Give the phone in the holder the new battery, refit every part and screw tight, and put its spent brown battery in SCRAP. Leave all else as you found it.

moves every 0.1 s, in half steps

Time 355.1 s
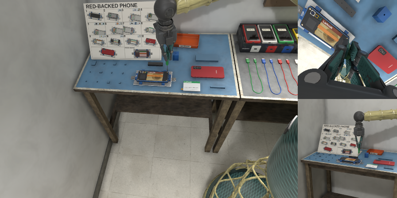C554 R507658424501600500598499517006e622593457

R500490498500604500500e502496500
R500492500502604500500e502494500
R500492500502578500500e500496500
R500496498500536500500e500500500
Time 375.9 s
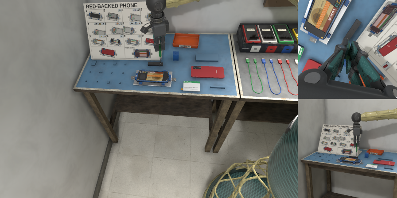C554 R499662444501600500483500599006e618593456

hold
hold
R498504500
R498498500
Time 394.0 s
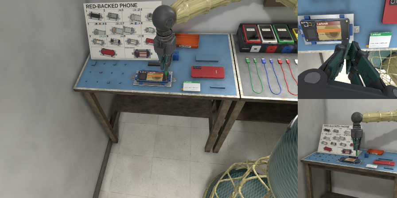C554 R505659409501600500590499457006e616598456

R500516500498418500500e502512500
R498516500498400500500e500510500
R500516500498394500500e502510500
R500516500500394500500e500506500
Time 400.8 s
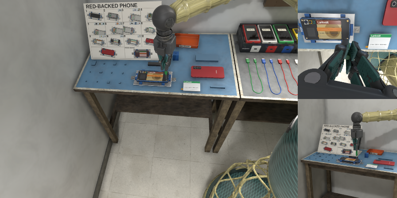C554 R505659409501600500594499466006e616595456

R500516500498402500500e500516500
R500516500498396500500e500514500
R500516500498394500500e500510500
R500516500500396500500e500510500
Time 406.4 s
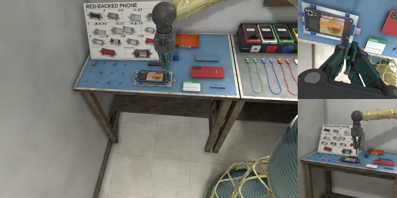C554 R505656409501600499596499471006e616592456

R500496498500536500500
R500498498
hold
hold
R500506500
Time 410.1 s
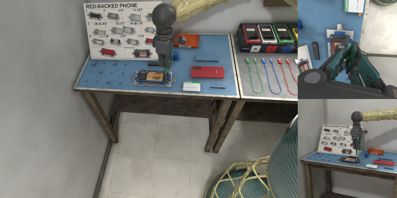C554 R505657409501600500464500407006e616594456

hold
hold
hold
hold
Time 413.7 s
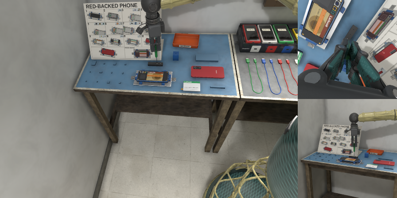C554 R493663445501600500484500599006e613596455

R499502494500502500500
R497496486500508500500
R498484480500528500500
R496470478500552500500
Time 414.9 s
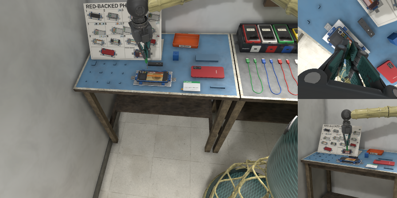C554 R480655426501600500596499528006e598590449

R456498454500598502500
R458498456500598500500e452494476
R462500458502590500500e454496476
R473506469502566500500e469502483
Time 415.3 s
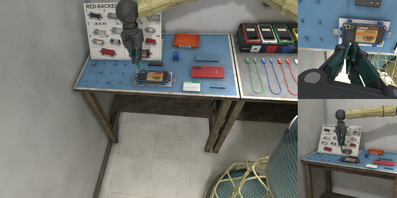C554 R471655416501600500591499459006e588588444

R484508482500538500500e485504491
R493506493500516502500
hold
R500498500500502500500
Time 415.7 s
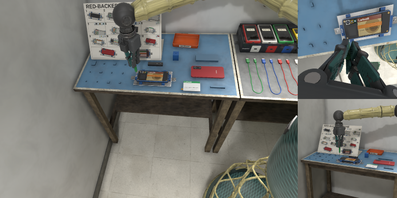C554 R469657414500600500583500444006e585589443

hold
hold
R500500498
Re504530504
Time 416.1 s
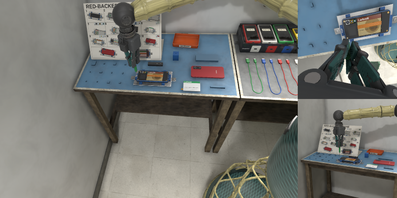C554 R469656414501600500582499443006e585589443

Re500552504
Re502558504
Re502556504
hold
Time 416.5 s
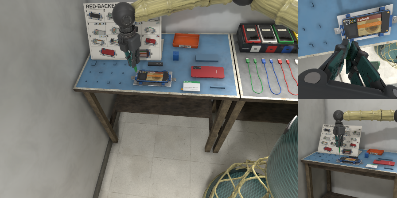C554 R469656414501600500582499443006e586600444

R502502500
hold
hold
hold
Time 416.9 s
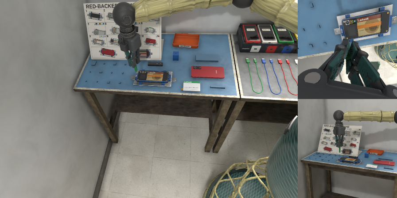C554 R469656414501600500582499443006e586601444

R498510498
R498522498
R498528498e500550498
R500522500500492500500e500550498
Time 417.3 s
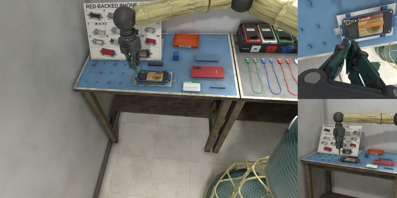C554 R468660414501600500583500444006e585605443

R500518500500456500500e498526498
R500518500498418500500
R500518500498400498500
R500518500498396498500
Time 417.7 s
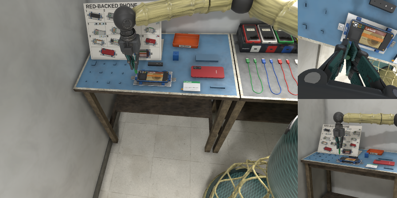C554 R468660414500600500600500499006e585606443

R500518500500394498500e502508500
R500518500500394500500
R500518502498394498500
R500516502498394498500
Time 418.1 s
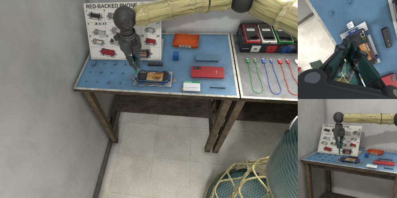C554 R468660414500600499572500569006e585606443

R502516500500394498500e500504500
R502516500500394500500e500510500
R500516502498394500500e500508500
R500516502498394498500e500500500
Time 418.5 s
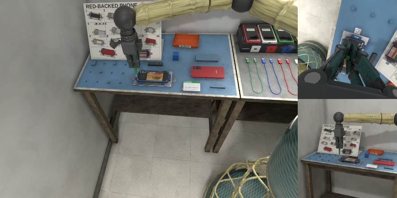C554 R469660414500600499513501599006e586605444

R500516500500394498500e500500500
R500516500500394498500e502502500
R500516500500396500500e500506500
R500516500500396500500e500508500
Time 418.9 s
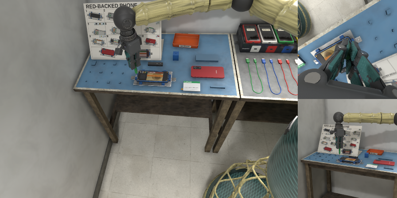C554 R469660414500600500440500580006e585605443

R500516500500394500500
R500516502498394498500
R500516502498394498500
R500516500500394500500e500508500
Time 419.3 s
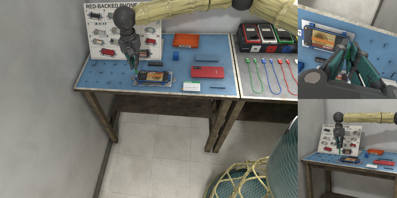C554 R469660414501600499401501515006e585603443

R500516500500394500500e500508500
R500516502500394500500e500508500
R498516502498394500500
R498516500500394500500
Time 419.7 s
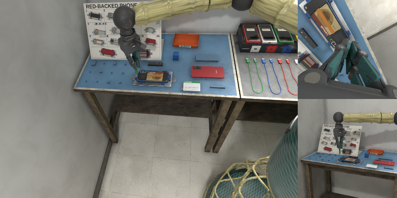C554 R469660414501600499425501434006e585604443

R498516500500394502500
R500516500500394502500e502508502
R498516500498394500500e506510503
R498510500498414500500e500506500
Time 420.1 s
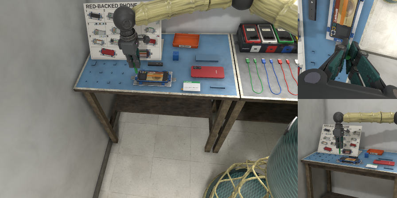C554 R469660414501600500483500402006e585603443

R498500500498454500500e504498504
R500492500500506502500
R502492500500558502500
R500492500500590500500e502504500
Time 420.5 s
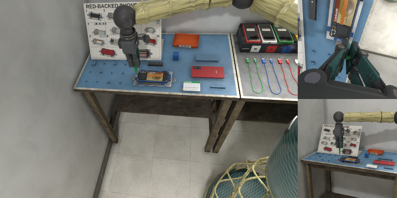C554 R469659414500600500474500403006e586602444

R500498500500602500500
R500502500502604500500
R500500500500604500500
R500498498500604500500e500502500
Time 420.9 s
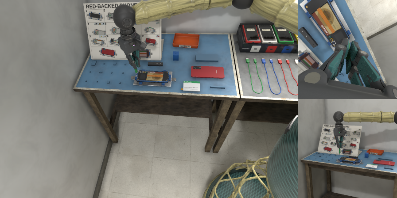C554 R469658414500600499414500449006e586602444

R500500498500604500500
R500500500500604500500e500504500
R500496500500604500500
R500500498500604500500
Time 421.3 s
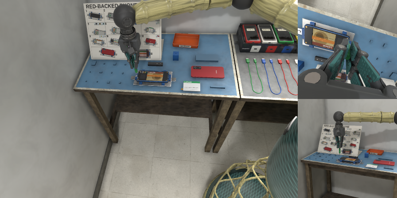C554 R469659414500600499403501523006e586602444

R500500498502604500500
R500500500500604500500
R500500500500604500500
R500500500500604500500
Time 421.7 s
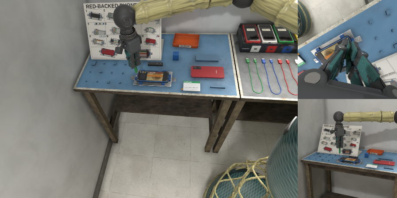C554 R469659414501600499447501585006e586601444

R500500498500604500500
R500500498500604500500
R500500500502604500500
R500498500502604500500
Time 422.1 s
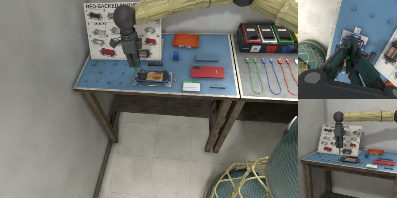C554 R469659414501600500511500599006e586599444

R500498500500604500500
R500498500500604500500
R500500500500604500500
R500500498500604500500
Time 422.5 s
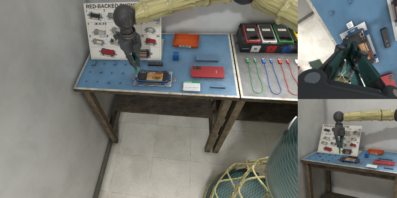C554 R469658414501600500578500563006e586597444

R500498498500604500500
R500494500502604500500
R500492500502604500500
R500490498500604500500
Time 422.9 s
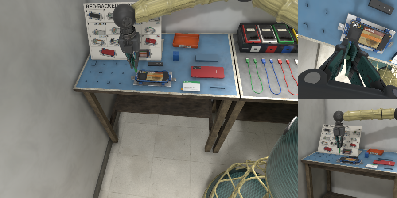C554 R469657414500600500598500481006e586595443

R500490498500602500500
R500494500500570500500
R500498500500528500500
hold
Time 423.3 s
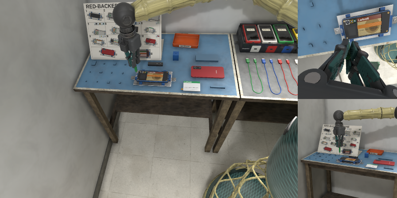C554 R469657414500600500583499444006e586593443

R500498500500500500500
hold
R500506500
R500518502
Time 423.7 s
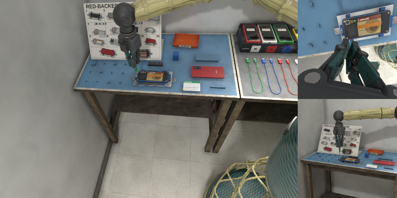C554 R469657414501600500583499444006e586593443

R500516502
R500506500
R500500498500502500500
hold
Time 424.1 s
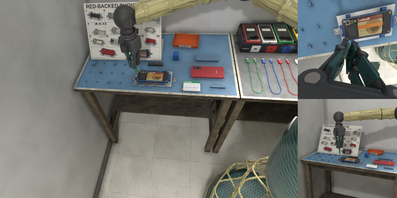C554 R469659414500600500582499443006e586594443

hold
hold
R500502498
R500508498
R500514500
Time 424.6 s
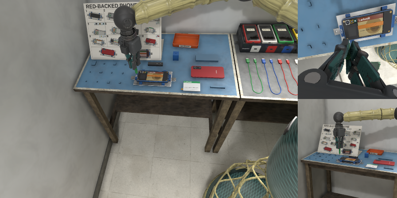C554 R469660414501600500582499443006e586594443

hold
hold
R500512500500456500500
R500514500500414500500
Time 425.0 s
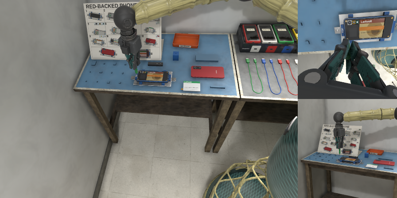C554 R469660414500600500592500462006e586594443

R500516500500398500500e496514500
R498516500500396498500e500516500
R500516500500394500500e502516502
R500516500498394500500e504512502
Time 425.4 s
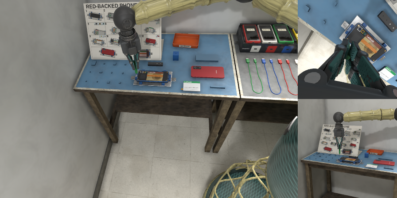C554 R469660414501600500596499527006e585595443

R500516502498394500500e498510500
R500516500500394498500e500510500
R500516500500396500500e502514502
R500516500498394500500e502512502
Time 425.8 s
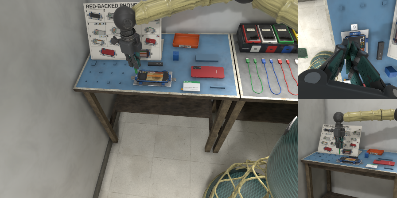C554 R469660414500600500541500591006e585596443

R500516502498394498500e500512500
R500516500500396498500e500512500
R500516500500396500500
R500516502498394500500
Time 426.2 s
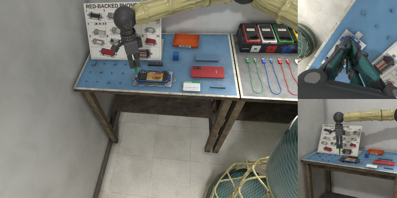C554 R469660414500600500466500594006e585597444

R500516502498394500500
R500516500500396498500e502512500
R500516500500394500500e498514500
R500516500500394500500e498510500
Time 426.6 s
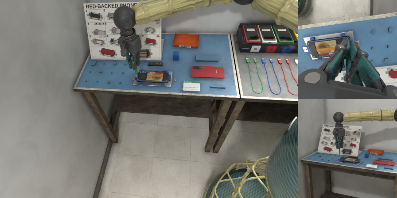C554 R469660414500600500410501543006e585598444

R500516502500394500500e498508500
R500516500500394500500e498510500
R500516500500396498500e500512500
R500516502500396498500e500510500
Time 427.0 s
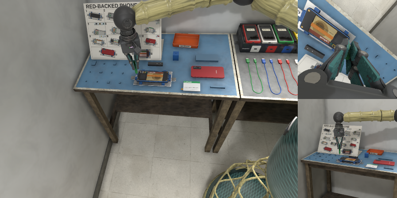C554 R469660414501600500405501468006e585598444

R500516502500394500500e498508500
R500516502500394500500e498506500
R500516500500396500500e498508500
R500516500500396500500e500512502
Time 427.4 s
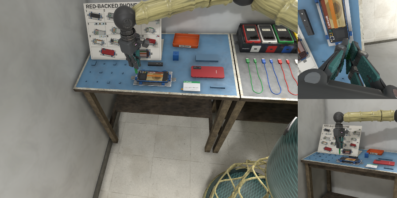C554 R469660414501600500454500411006e585599444

R500516500500394500500
R500510502498414500500
R500498500500454498500
R500492500500504498500
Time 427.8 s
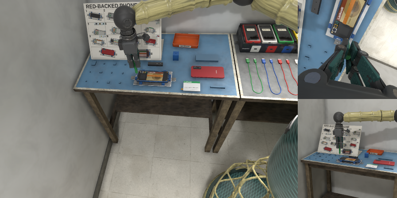C554 R469659414501600500500500400006e586599444

R500492500500558500500
R500494500500592500500e502498500
R500498500502602500500
R500500500502604500500e500502500
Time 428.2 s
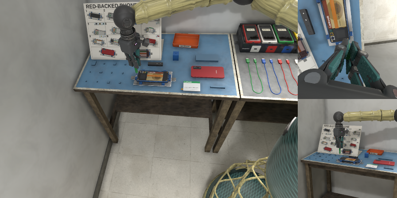C554 R469659415501600500439501421006e586598444

R500496500500604500500
R500500498500604500500
R500502500500604500500
R498500500500604500500e500498500
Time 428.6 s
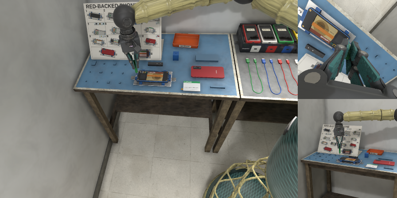C554 R469659414501600499403501477006e586597444

R500498500502604500500
R500498498502604500500e500500500
R500500498500604500500
R500500500500604500500
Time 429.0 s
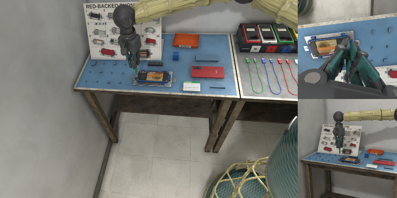C554 R469658414501600499414501551006e586596443

R500500500502604500500
R500498498502604500500e502496500
R500500498500604500500
R500500500500604500500
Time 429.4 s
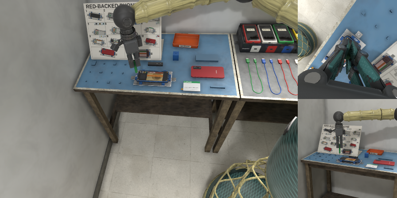C554 R469659414501600499484501599006e585595443

R500500500500604500500e500496500
R500500498502604500500
R500500500502604500500e500498500
R500498500500604500500
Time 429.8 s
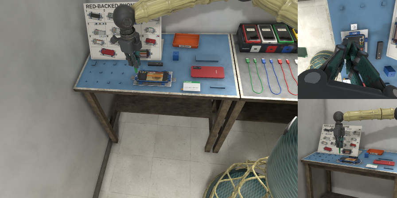C554 R469658414501600500557500582006e585594443

R500500500500604500500
R500500500502604500500e502496500
R500498498502602500500
R500494498500602500500
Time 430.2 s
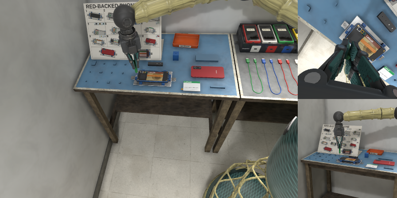C554 R469658414501600500598499519006e586593443

R500490500500604500500
R500490500500606500500e502492500
R500490498500602500500e500496500
R500496500500570500500
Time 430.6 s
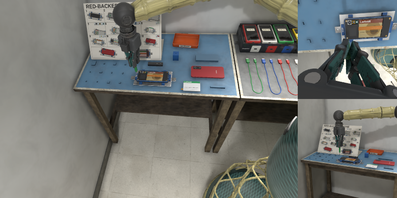C554 R469656414501600499586499448006e586591443

R500498500
hold
R500498498500500500500
hold
R500500500
R500508500
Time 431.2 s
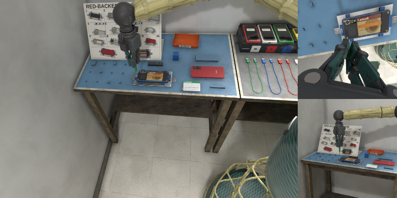C554 R469656414500600499582499443006e586591443

R500518500
R498524498
R498524498500498500500
R500514500500466500500
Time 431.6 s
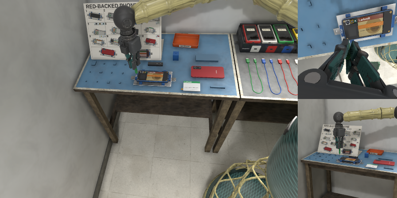C554 R469660414501600499582499443006e585592443

R500516500500426500500
R500516500500402500500e502516502
R500516500500396500500e502518502
R500516500498394500500e502516502
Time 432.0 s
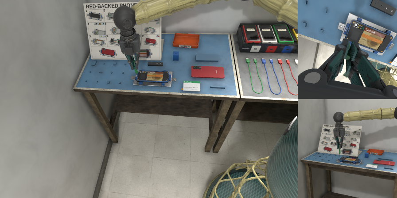C554 R469660414500600500600500504006e585593443

R500516502498394498500e498512500
R500516500500394500500e502514502
R500516500500394500500e504512502
R500516500498394500500e502514502
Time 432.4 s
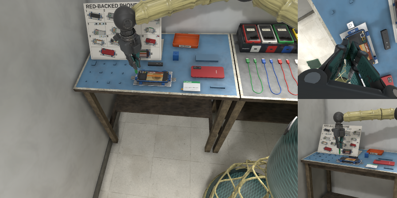C554 R469660414500600500569500573006e585594443

R500516502498394500500e502514502
R500516500500394500500e498510500
R500516500500396500500e498510500
R500516500500396498500e498514500
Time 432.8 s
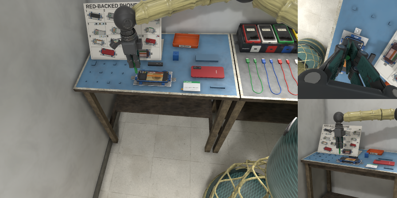C554 R469660414500600500499500600006e585595443

R500516502498394498500
R500516500498394500500
R500516500498394500500
R500516500500394500500
